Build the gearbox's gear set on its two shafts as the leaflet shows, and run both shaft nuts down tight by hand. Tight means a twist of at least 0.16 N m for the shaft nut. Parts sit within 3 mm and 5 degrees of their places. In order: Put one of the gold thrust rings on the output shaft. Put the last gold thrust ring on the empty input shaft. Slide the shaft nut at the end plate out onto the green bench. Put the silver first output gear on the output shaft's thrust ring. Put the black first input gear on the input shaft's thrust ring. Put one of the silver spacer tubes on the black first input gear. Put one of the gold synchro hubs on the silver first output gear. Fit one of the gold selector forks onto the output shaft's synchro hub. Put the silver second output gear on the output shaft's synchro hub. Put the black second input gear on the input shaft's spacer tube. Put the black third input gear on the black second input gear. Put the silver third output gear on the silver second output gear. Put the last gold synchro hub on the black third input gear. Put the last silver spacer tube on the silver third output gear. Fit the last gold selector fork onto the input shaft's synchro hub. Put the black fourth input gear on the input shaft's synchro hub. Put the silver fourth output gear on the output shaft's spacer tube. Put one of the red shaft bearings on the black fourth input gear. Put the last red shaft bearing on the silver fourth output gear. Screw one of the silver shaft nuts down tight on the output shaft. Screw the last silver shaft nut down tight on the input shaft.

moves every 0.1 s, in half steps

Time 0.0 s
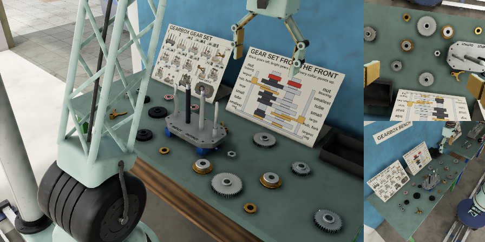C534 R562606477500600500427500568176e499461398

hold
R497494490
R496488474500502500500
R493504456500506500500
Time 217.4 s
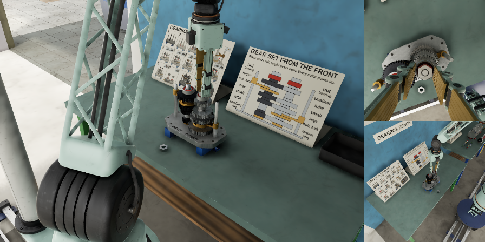C534 R520642513500600500536500407041e491475433

R500500500500468500500
hold
hold
R500500500500502500478
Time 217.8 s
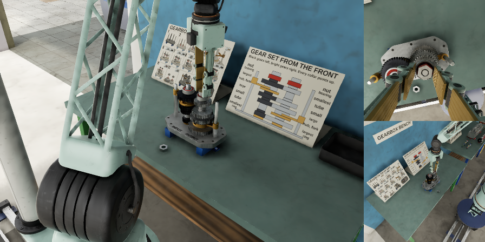C534 R520642513500600500543500410041e491475433

hold
hold
hold
hold
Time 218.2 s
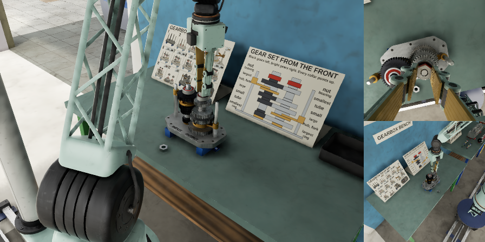C534 R520642512500600500543500410029e491475433

hold
R500500502500518500500
R500500502500550500500
R500500502502576500500
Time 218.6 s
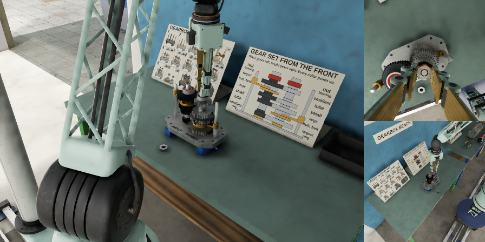C534 R520642512500600500521500402029e491475433

R500500502502584500500
R500500502500584500500
R500500502500584500500
R500500502502584500500
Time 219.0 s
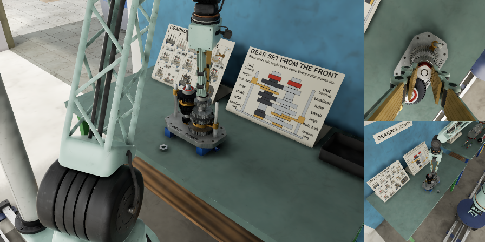C534 R520642512500600500460500408029e492475433

R500500502502584500500
R500500502500584500500
R500500502500584500500
R500500502502584500500
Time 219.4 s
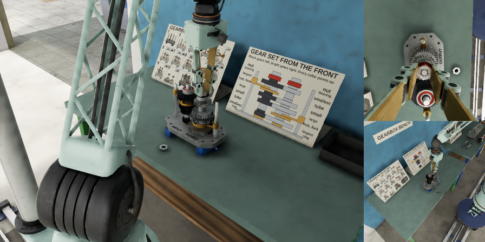C534 R520642512500600500414500448029e492475433

R500500502502584500500
R500500502500584500500
R500500504500584500500
R500500504500582500500
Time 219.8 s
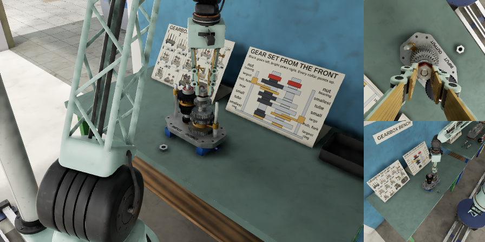C534 R520642512500600500400500508029e492475433

R500500502500582500500
R500500502500584498500
R500500502500584498500
R500500502500582500500
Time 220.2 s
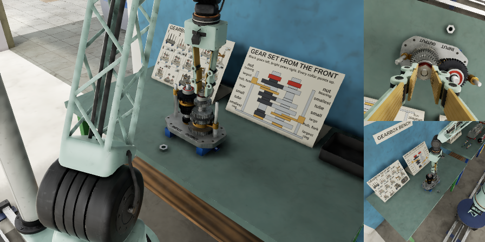C534 R520642512500600500423500564029e492475433

R500500502500582500500
R500500502500584498500
R500500502500584500500
R500500502500584500500
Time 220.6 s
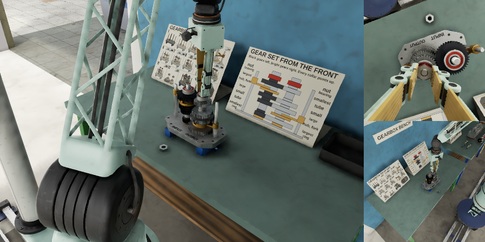C534 R520642512499600500474500597029e492475433

R500500502500584498500
R500500502500584500500
R500500502500582500500
R500500502500582500500
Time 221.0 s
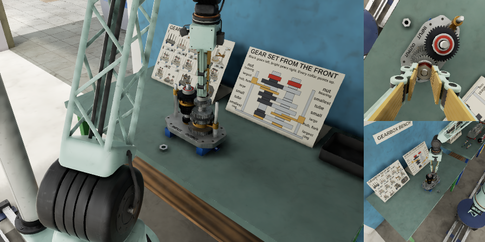C534 R520642512500600500534500594029e492475433

R500500502500584500500
R500500502500584500500
R500500502500582500500
R500500502500584500500
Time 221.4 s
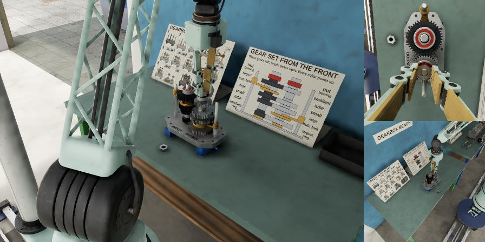C534 R520642512500600500582500557029e492475433

R500500502500584500500
R500500502500584500500
R500500502500584500500
R500500502500564500500
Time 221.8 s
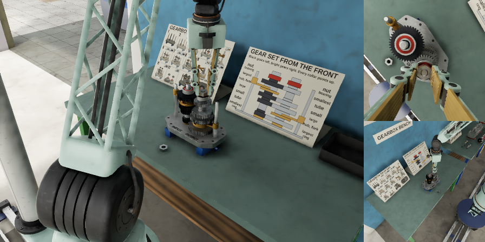C534 R520642512500600500600500500029e492475433

R500500502500532500500
hold
hold
R500500502500498500514
R500500502500498500512
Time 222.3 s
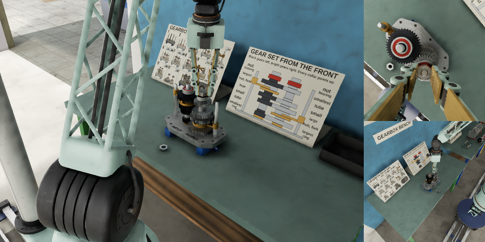C534 R520642512500600500600500492029e492475433

hold
hold
R500500500500494500500
R500500500500468500500
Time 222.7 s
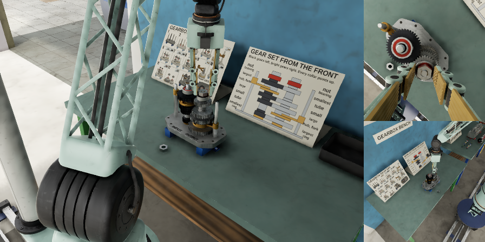C534 R520642513500600500600500494041e492475433

R500500500500436500500
R500500500500420500500
R500500500500418500500
R500500500500420500500
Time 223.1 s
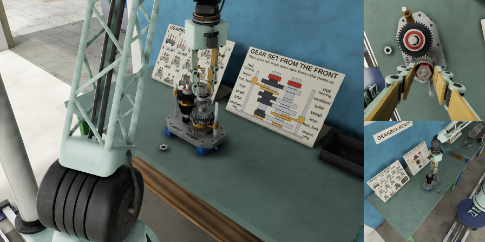C534 R520642513500600500590500544041e492475433

R500500500500420500500
R500500500500420500500
R500500500500420500500
R500500500500418500500
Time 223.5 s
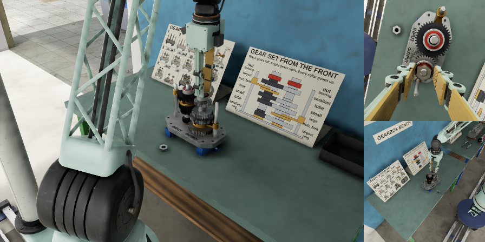C534 R520642513500600500549500587041e492475433

R500500500500420500500
R500500500500420500500
R500500500500420500500
R500500500500418500500
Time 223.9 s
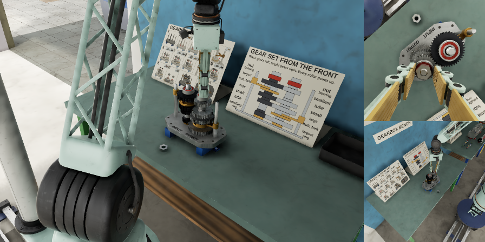C534 R520642513500600500492500600041e492475433

R500500500500420500500
R500500500500420500500
R500500500500420500500
R500500500500420500500
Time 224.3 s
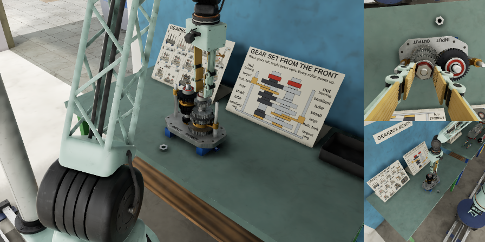C534 R520642513500600500437500578041e492475433

R500500500500420500500
R500500500500420500500
R500500500500420500500
R500500500500420500500
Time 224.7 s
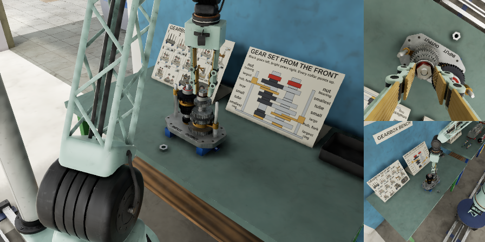C534 R520642513500600500404500529041e492475433

R500500500500420500500
R500500500500420500500
R500500500500420500500
R500500500500418500500
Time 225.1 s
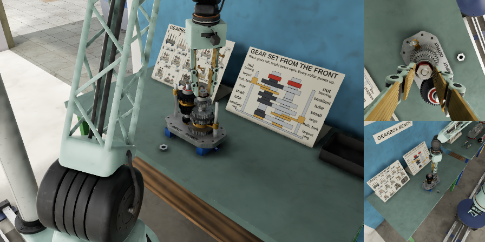C534 R520642513500600500405500470041e492475433

R500500500500420500500
R500500500500420500500
R500500500500426500500
R500500500500452500500
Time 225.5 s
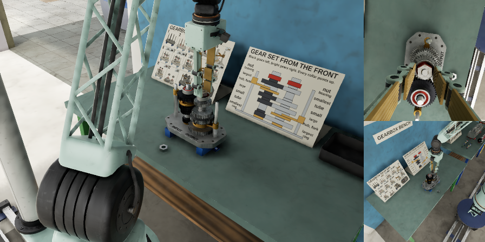C534 R520642513500600500437500422041e492475433

hold
hold
R500498500500502500478
hold
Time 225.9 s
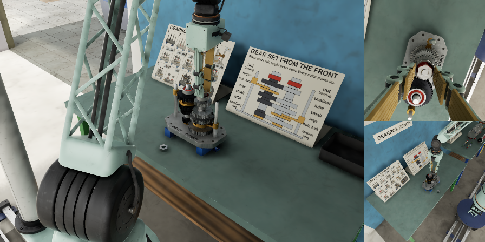C534 R520642513500600500443500418041e492475433

R500500500
hold
hold
hold
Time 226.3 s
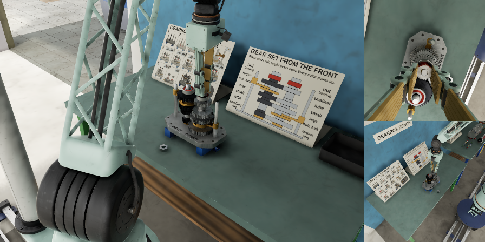C534 R520642512500600500443500418029e492475433

R500502502500506500500
R500502502500532500500
R500502502500562500500
R500502502500578500500
